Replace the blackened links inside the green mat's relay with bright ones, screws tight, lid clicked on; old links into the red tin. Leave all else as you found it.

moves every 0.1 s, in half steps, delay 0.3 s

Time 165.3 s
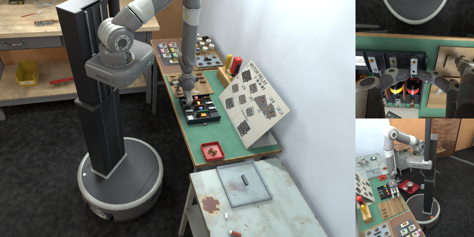C546 R534760542509600501476502597018t500477658i530607670m500518659r470608669e516593547

Rt500501500i500509493r500507495
Ri500506495
Rm500504502
hold
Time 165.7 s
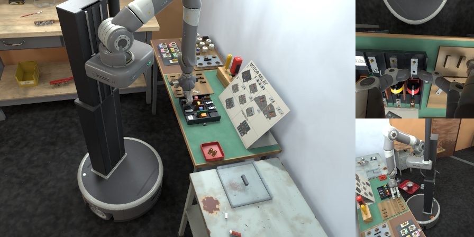C546 R534760542509600501476502597018t500477658i530622659m500519659r470624658e516593547

Rm500505502r500501499
R500502500m500505503
hold
Rt500500499m500505503
hold
Rm500506503
R502496501
R507470504
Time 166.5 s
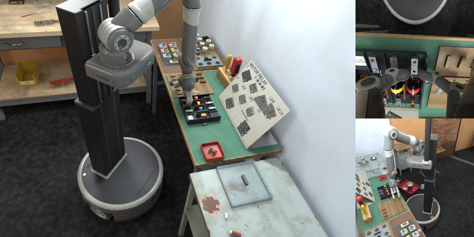C546 R534760541509600501476501597018t500478658i530624657m500519659r470623658e516593546

R517448506499500502500
R545458510500500504500m500498499
R576480514499500506500m500496498e540496415
R595492522500500509500e547518418
R601498527499500511500t500500501e553536424
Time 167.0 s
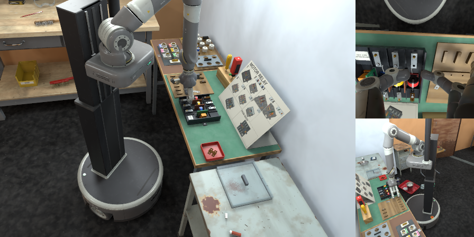C546 R537753543508600500476502597023t500478657i530624657m500525662r470623658e517586536

R595506522500500509500e550548443
R560522511502500505500e535546475
R520532506e521536499
R501520503
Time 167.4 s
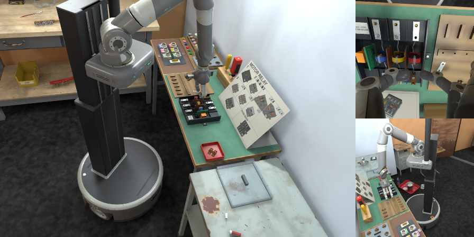C546 R558751548502600499475501597020t500478658i530624657m500521660r470623658e527593521

hold
hold
hold
R500514500t500501500m500498500
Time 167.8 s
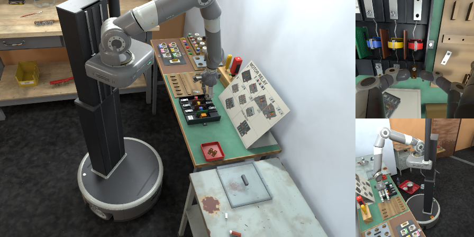C546 R563756549500600500475500597020t500478658i530624657m500521660r470623658e530598521

R500524500t500501499m500498499
R500518500t500503498i500497503m500494497r500499500
Rt500501499i500501500m500498499r500501499
R498500499t500503499i500497503m500495498r500499500
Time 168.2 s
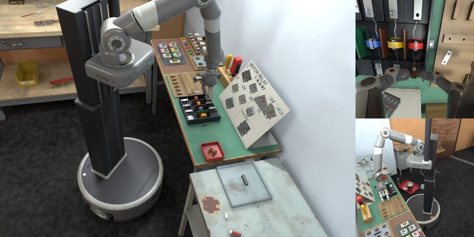C546 R563758549500600500475500597019t500478658i530624657m500520660r470623658e531600522

Rt500500501i500501499m500500501r500504496
Rt500502501m500499502
Rt500504501m500497502
Rt500505500
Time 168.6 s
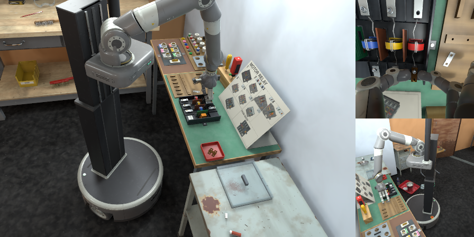C546 R563760548500600500475500597012t500480657i530623659m500516658r470619662e531601522

Rt500505500m500495500
Rt500504500m500495500
Rt500504500m500495500
Rt500504500m500499500
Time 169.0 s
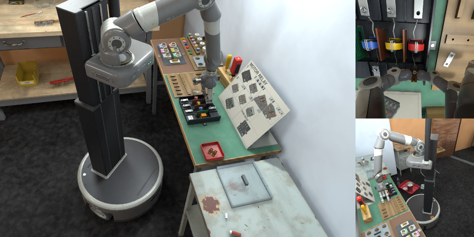C546 R563760548500600500475500597006t500483658i530622660m500513660r470619662e531601522

Rt500500499m500497498
Rt500503497i500500499m500492495r500503497
Rt500506495i500496503m500487492r500499501
Rt500507495i500493506m500486492r500495504
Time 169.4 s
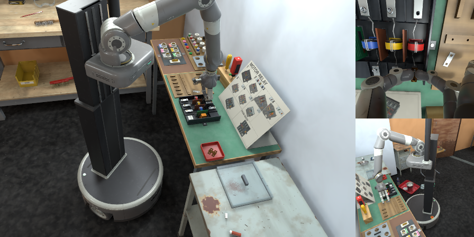C546 R563759548500600500475500597001t500486658i530622660m500511661r470619662e531601522

Rt500508495i500494505r500494505
Ri500495503r500493505
R501496498i500495503r500494504
R501490498i500497502
